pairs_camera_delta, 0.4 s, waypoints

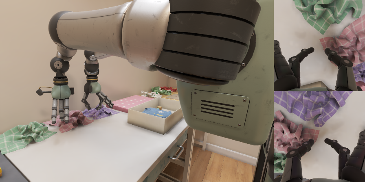R -244 92 855, -2 98 21, 100 0 7, 29, tips 0 -24 145, 23 102 129, 0 22 147, -23 102 129. L -344 115 706, -3 99 16, -36 -16 92, 29, tips 0 24 145, 23 -102 129, 0 -23 147, -23 -102 129. Base. Camera 352, 5 -98 -19

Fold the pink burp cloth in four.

R: position x=+0 y=+6 z=+1 rotation rx=-0.1 ry=+0.0 rz=+0.0 grip=+1 thumb thumb_x=+0 thumb_y=+0 thumb_z=+0 index index_x=+0 index_y=+0 index_z=+0 middle middle_x=+0 middle_y=+0 middle_z=+0 ring ring_x=+0 ring_y=+0 ring_z=+0 | L: position x=+0 y=+6 z=+0 rotation rx=-0.1 ry=+0.0 rz=+0.0 thumb thumb_x=+0 thumb_y=+0 thumb_z=+0 index index_x=+0 index_y=+0 index_z=+0 middle middle_x=+0 middle_y=+0 middle_z=+0 ring ring_x=+0 ring_y=+0 ring_z=+0 | base forward=+0 left=+0 turn_left=+0.0
